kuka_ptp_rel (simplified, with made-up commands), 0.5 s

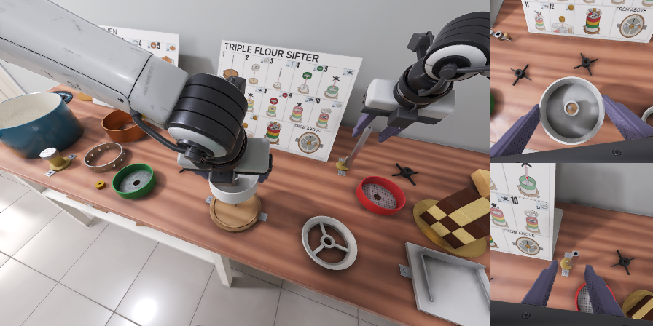R joints 124 51 -123 107 -98 69 -107, 550 -298 969, 43 -13 -89, -29 -96 0, 50. L joints 125 17 -115 124 -96 66 -75, 419 39 948, 45 -2 -89, -4 -100 0, 111. Torso joints 320. Base. Camera 149 3 1287, 67 3 -74, 4 -100 0

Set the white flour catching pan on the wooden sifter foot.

R: PTP_REL {A1 0.03, A2 0.04, A3 -0.01, A4 0.08, A5 -0.03, A6 0.01, A7 0.04}
L: PTP_REL {A1 -10.28, A2 -4.49, A3 -7.67, A4 -0.73, A5 -15.41, A6 -2.66, A7 9.91}
L: GRIP(106.0)
